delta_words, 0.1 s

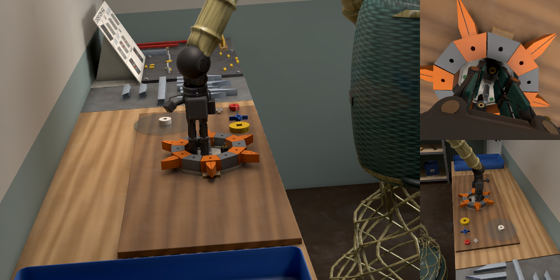R -69 647 1619, -1 100 0, -5 0 100, 28. Camera 704, -2 36 93, 100 6 0

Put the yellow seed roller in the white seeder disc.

R up 1 open 7
